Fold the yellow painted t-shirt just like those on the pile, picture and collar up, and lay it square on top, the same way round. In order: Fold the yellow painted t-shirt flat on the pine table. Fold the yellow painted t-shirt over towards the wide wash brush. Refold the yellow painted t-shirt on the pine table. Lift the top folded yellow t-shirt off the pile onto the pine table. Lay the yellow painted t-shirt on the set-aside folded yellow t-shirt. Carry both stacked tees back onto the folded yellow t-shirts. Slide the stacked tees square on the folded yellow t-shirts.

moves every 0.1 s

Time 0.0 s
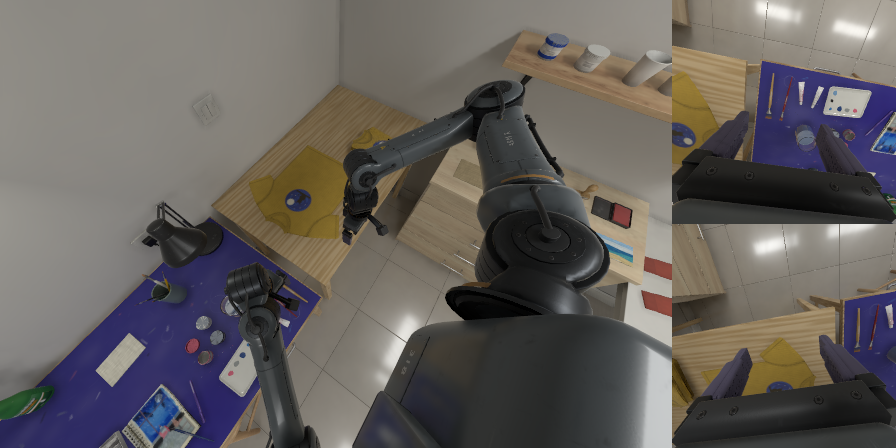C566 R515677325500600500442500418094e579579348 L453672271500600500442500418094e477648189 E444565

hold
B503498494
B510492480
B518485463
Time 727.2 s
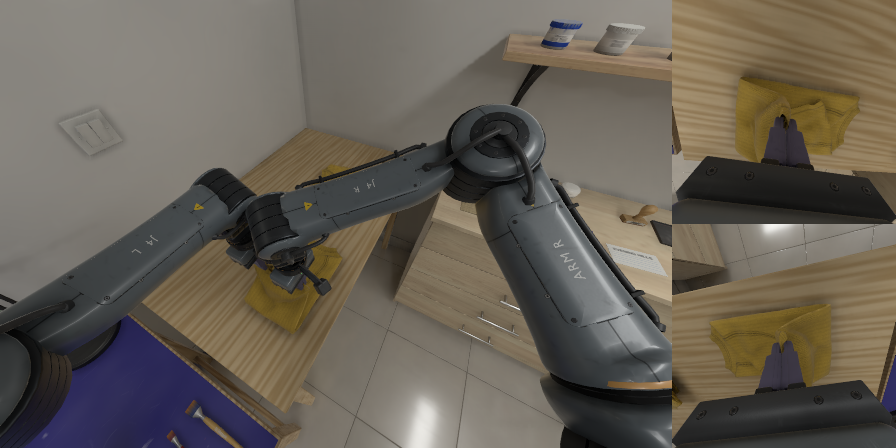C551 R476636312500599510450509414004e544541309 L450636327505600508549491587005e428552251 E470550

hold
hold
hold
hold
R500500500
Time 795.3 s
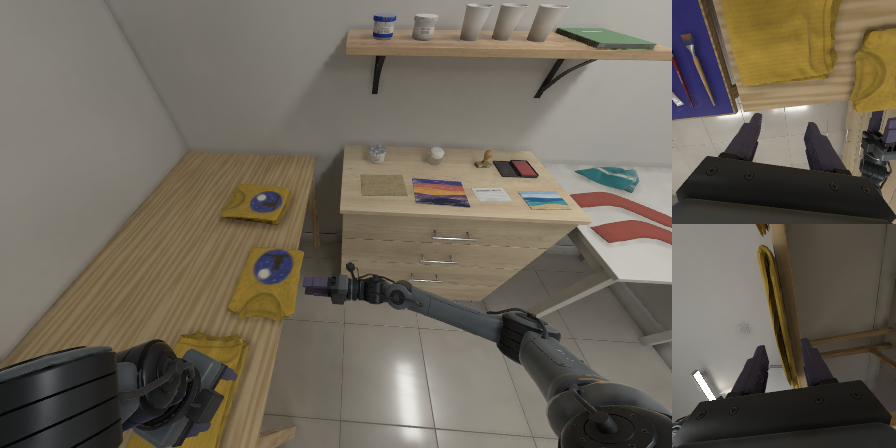C551 R474665325400500508500600500046e603634277 L446624254500600500538500593060e393530208 E470550

R502493501500500498500 L496500501
R502493501 L496501501500499500500
R502492500500500498500 L495501501500498500500
R502493500500500498500 L495500501
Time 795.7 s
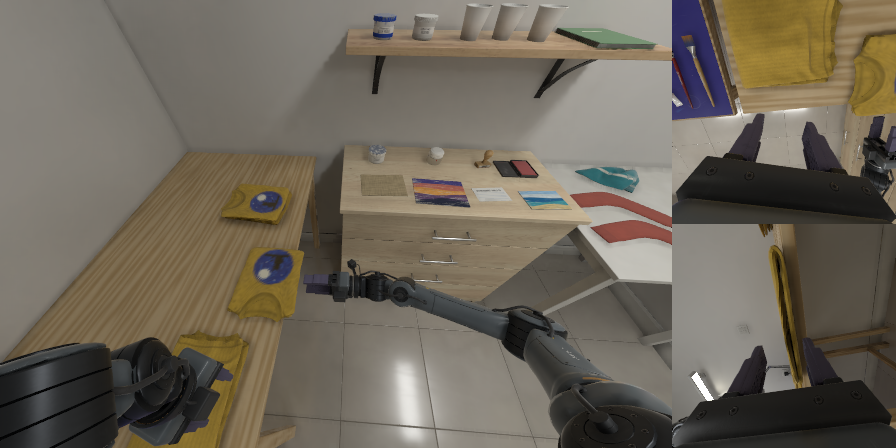C551 R475662325400503508503600500052e605632278 L444624255500600500536500593054e392530208 E470550

R502492500500500498500 L495500501500499500500
R501491500500500497500 L495500501500498500497
R501491501 L495501502
R501491500500500498500 L494501502500499500500
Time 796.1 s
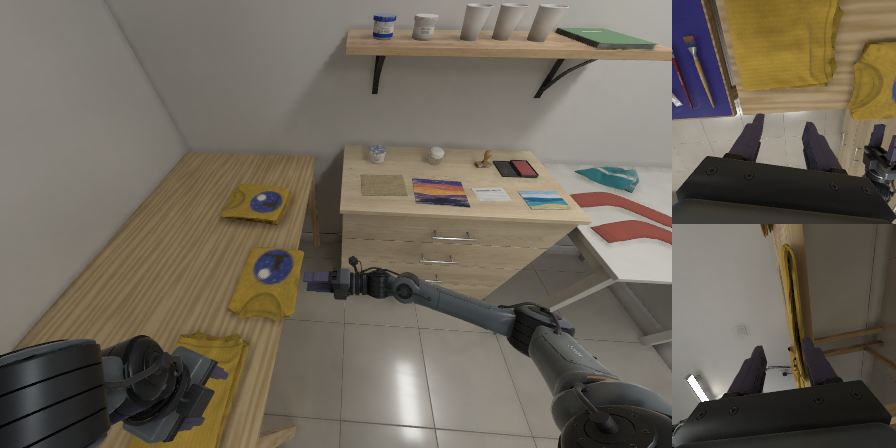C551 R476658325401507508507600500052e607630279 L442624256500600500534500594054e391531207 E470550

R501491499500500497500 L493501502500498500500
R500491500500500497500 L493501502
R499490499499500498500 L492501502500498500500
R499490499499500498500 L491501503
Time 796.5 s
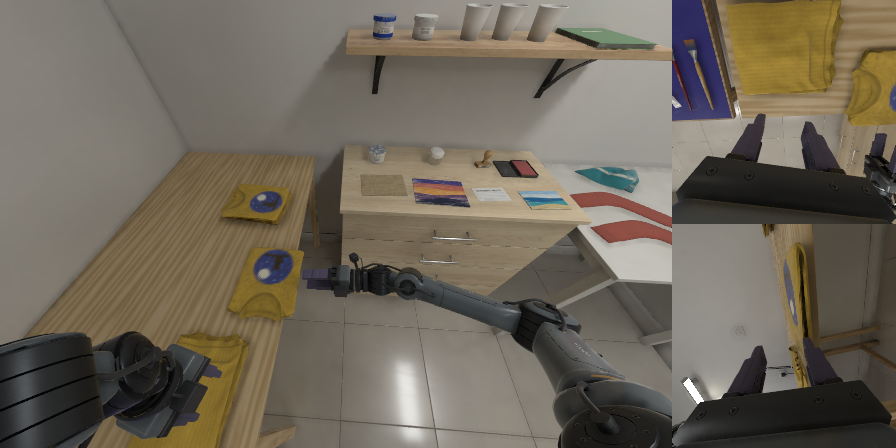C551 R476654325401511508511599499052e609628280 L438625257500600500531500595051e390532205 E470550

R498490498500500497500 L491502503500498500500
R498490498500501496500 L490502504500498501500
R496489497498502496500 L488502504500498501500
R495489496497503495500 L488503504500498500500
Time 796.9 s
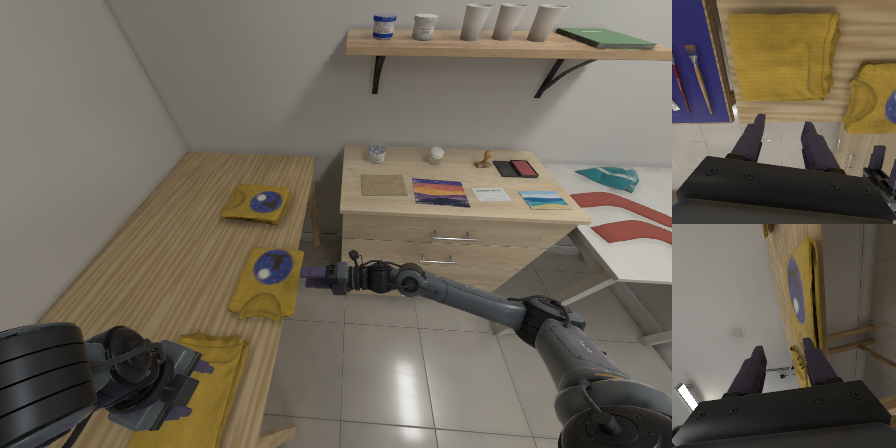C551 R475649324402516510516599497052e610626282 L434626258500600500528500596051e389533204 E470550

R494489496497503494500 L487503505500497500500
R493489496497504494500 L486503506500497500500
R492490496497504494500 L485503507500498500500
R491489494497504494500 L484504506500498500500
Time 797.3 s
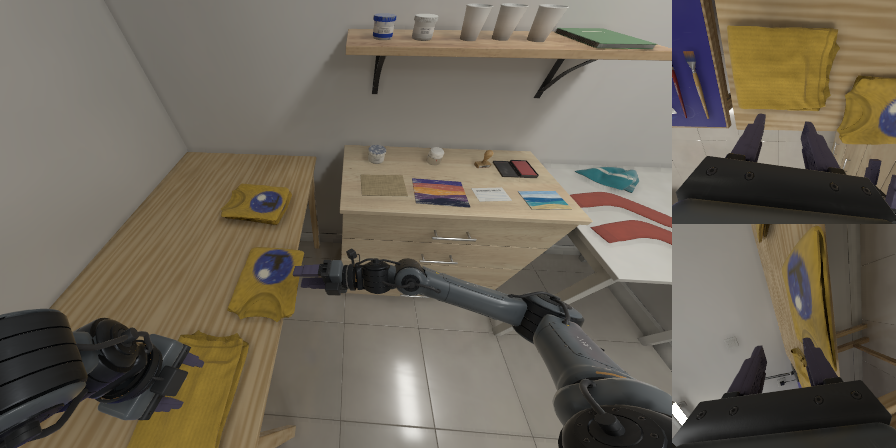C551 R472645322404525514524597491052e609624284 L428627261500600500525500597051e387535203 E470550

R490490493496504494500 L484504506500497500500e499501498
R489491494496503494500 L485504507500497500500
R488491494496503494500 L484504508500497500500
R487491493496504493500 L484504508500497500500
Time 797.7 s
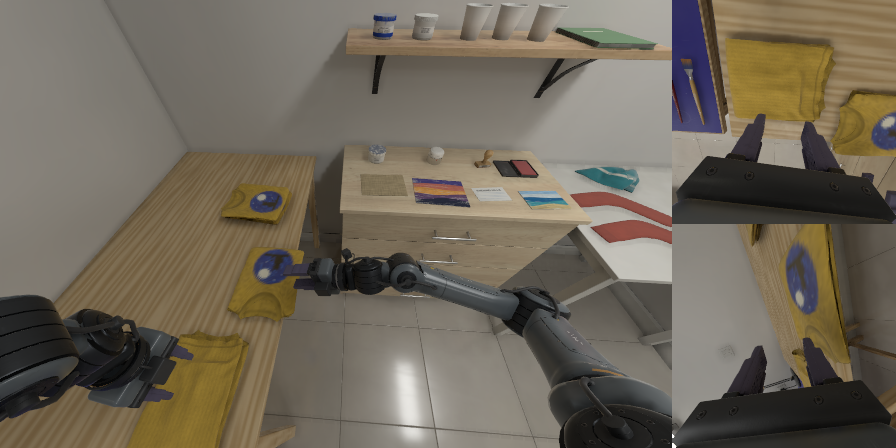C551 R467640319408535518532593484052e604624288 L421629264500600500520500598051e387536203 E470550

R486493492496505493500 L484505508500497501500
R486494492495505493500 L485505509
R486494492492507491500 L486504509500498500500
R486495492489509490500 L486504509499497500500
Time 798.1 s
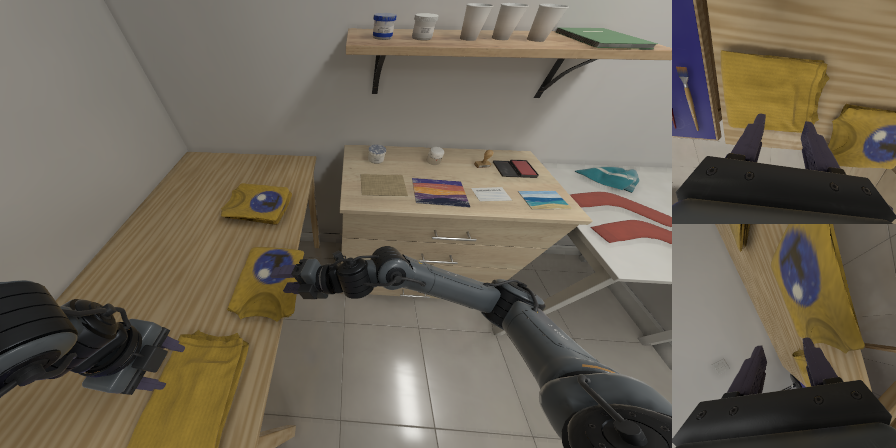C551 R461637316415547522541587472052e593625293 L414631268500600499517501599051e386538205 E470550

R485496492489509490500 L486505509
R485498492489509489500 L488505509499498500500
R485499491489510489500 L489505509499498500500
R485499491489510489500 L489505510499498501500
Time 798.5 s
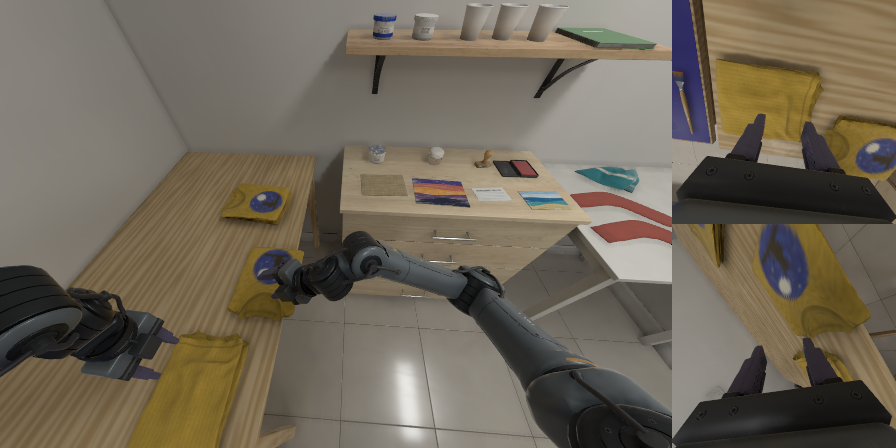C551 R454636312427563524548573452052e574622301 L409633272500600497513503599051e387539208 E470550

R486499490488510489500e452473518 L490505509499498501500
R487500490488510489500e457463520 L491505509499498500500
R488501490489510489500e459462516 L492505509499498500500
R488502489489510489500e462461513 L493505508499498500500
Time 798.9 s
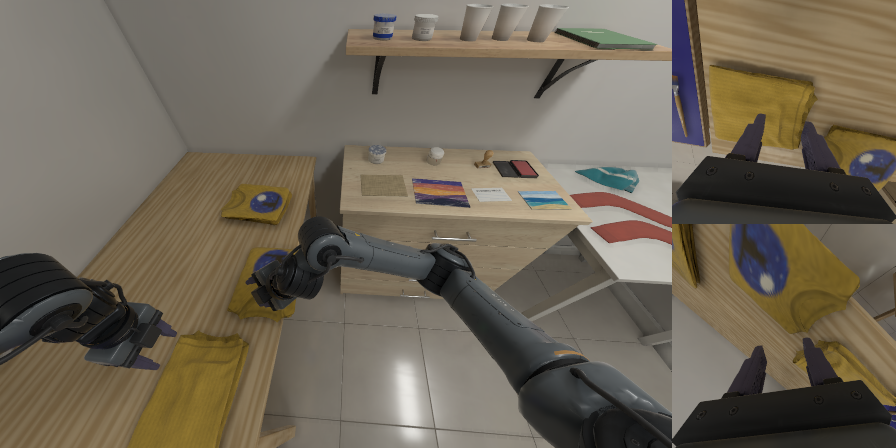C551 R448636308441578521549555433052e555609308 L404636277500600495510505599051e389541212 E470550

R488502488489510490500e467457511 L493505507
R489503489489511491500e470457507 L494506507499499500500
R490503489490512491500e472461503 L496506507
R491503488491511491500e472464499 L496506507499500501500
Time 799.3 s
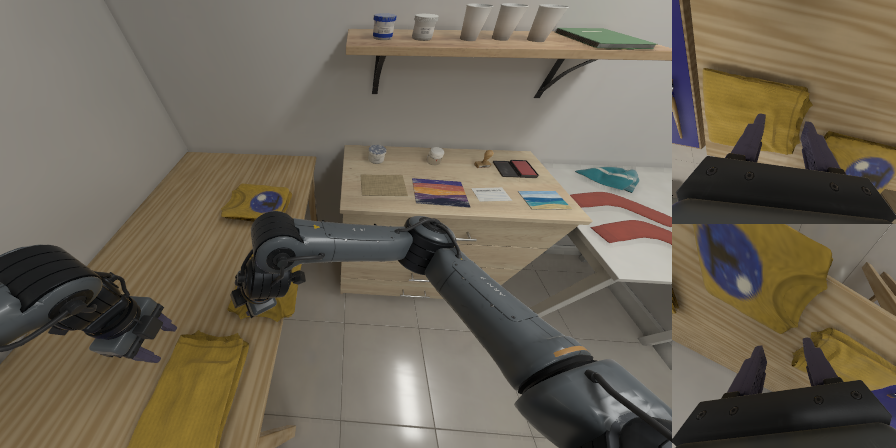C551 R443638303456588517542537417052e541591312 L402638280500600494508506599051e390542216 E470550

R492504487491511492500e474469496 L496506506
R493504488491512492500e474474493 L497506505499500500500
R494504489491511492500e477478492 L498507504
R494504489491511492500e476480490 L498506504499500500500
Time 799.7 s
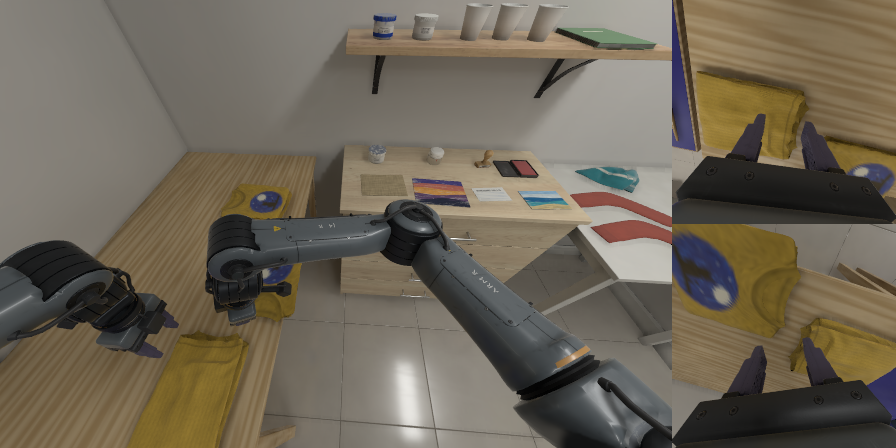C551 R439639298470595510531520407052e529579309 L401641282499600492508508599051e392544219 E470550

R494505489491511492500e478485489 L498506505499500500500
R495506489491510492500e479487489 L499507504499500500500
R496506490491510492500e480489489 L499507504499500500500
R496506491492510493500e483492489 L500506503e502501504
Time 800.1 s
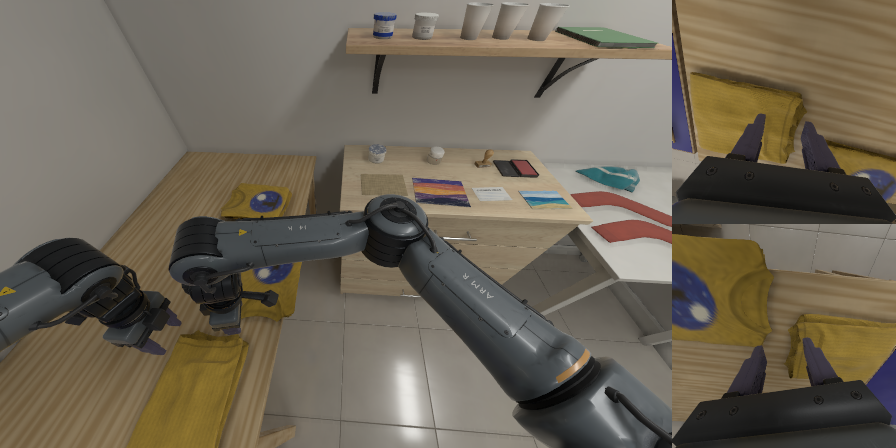C551 R437642293483598500516503401052e520572305 L400644284499599490509510599051e394546223 E470550

R496506492494508495500e486494491 L499506503499500500500e504500506
R497507492496505496500e489498493 L499507502
R498507492497504497500e492498494 L500506502
R498507493498504497500e492496495 L500506502
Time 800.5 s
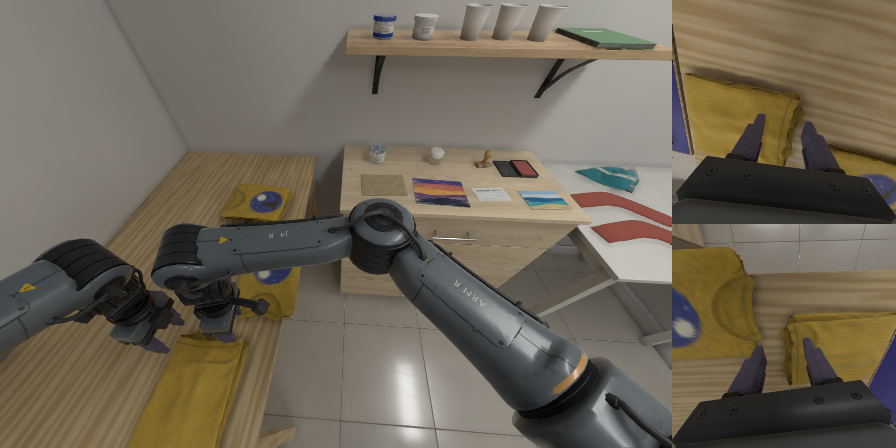C551 R436644290489599494506495400052e515570301 L400646285499599489509511599051e395547225 E470550

R498507494498503497500e492497495 L500506502499500501500
R498507495498502498500e494500495 L499506502
R499509495498502498500e495500496 L500508501499500500500
R499508496498503498500e495498496 L500506501
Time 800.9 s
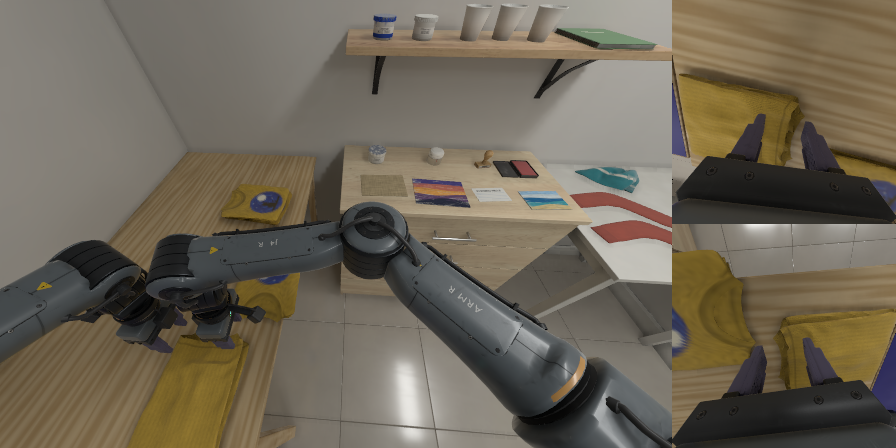C551 R435648287492599492502492400052e512569299 L400649286499599488508512599051e396548227 E470550

R499507496498503497500e493499496 L500506501
R499506496498503497500e493498495 L499505502
R499507497499503498500e495499496 L499506501499500500500
R500507497499502498500e495499495 L500505501
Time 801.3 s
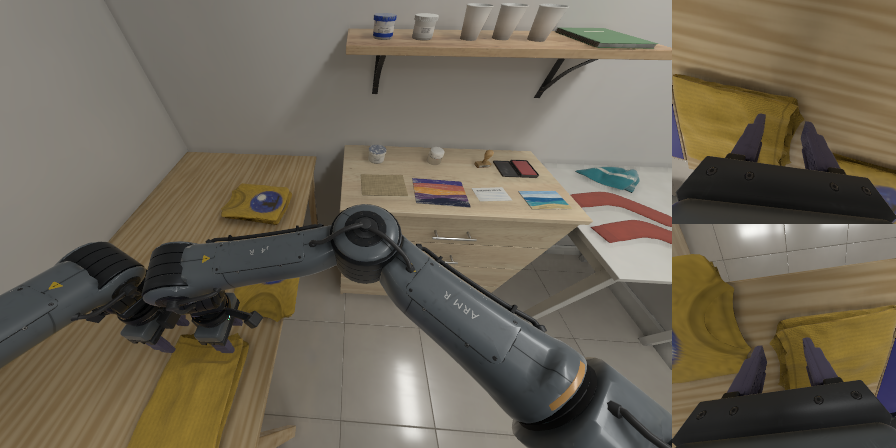C551 R434651285496599489496489401052e509569296 L399652286499599487508513599051e397550229 E470550

R500506497498502498500e495500497 L501505501
R500506497498502498500e496498497 L500505500
R499506497499502498500e495499497 L500505500
R499505498499502499500e497500497 L500505500499500500500
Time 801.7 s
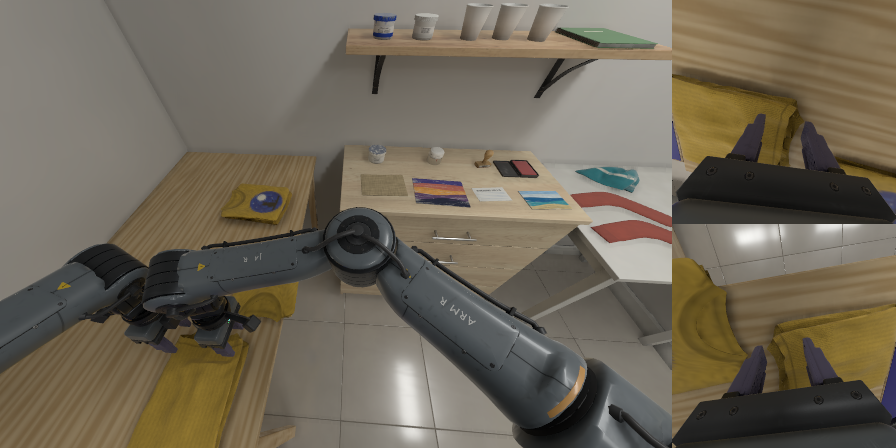C551 R434654284498599487493487401052e507569294 L399654287499599487508513599051e397552229 E470550

R500503499e499499499
hold
L500500501
hold
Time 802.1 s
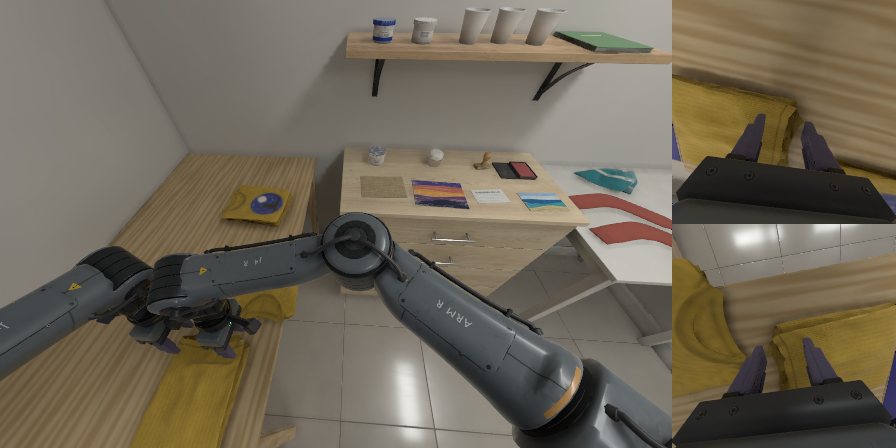C551 R434657284498599486492486401052e506571294 L399657287499599486508514599051e398554230 E470550

hold
hold
L500499501
hold
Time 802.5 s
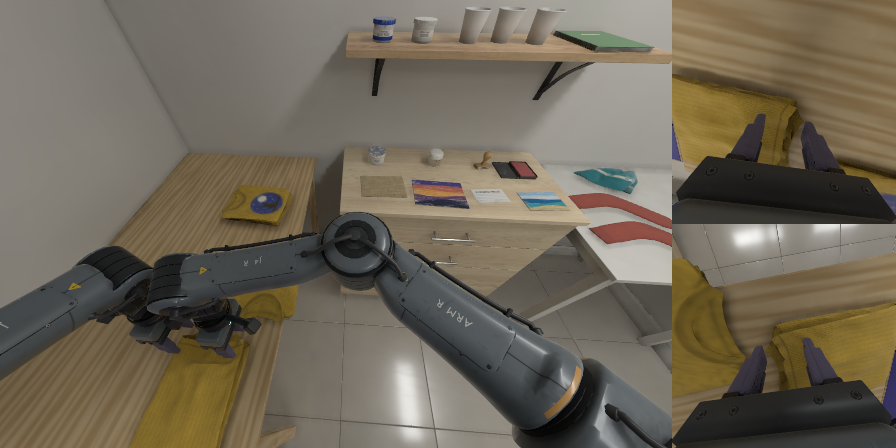C551 R434657284498599486492486401052e506571294 L400657287499599486508514599051e398553230 E470550

R500499500
hold
hold
hold
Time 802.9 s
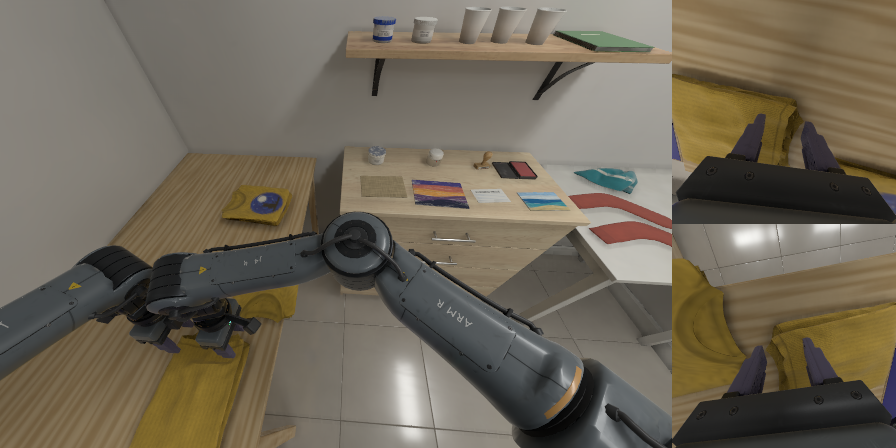C551 R434657284498599486492486401052e506571294 L400657287499599486509514599051e398553231 E470550

R500504500500500499506 L500503500500500500507
R499507501e496500496 L500506501
R499509501e497498497 L500509501501500500500
R499509501e499499499 L500510501e496508499
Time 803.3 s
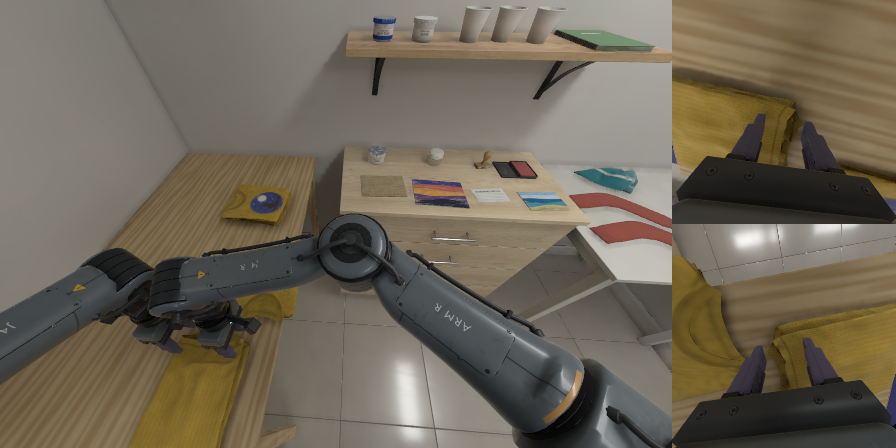C551 R434660284499599486492486401058e505570293 L400660287499599487509513599052e397555231 E470550

R499510500501500501500 L499510501e496511499
R499511500 L499511500e497513500
R499510501 L499510501
R499510501 L500510501501500500500
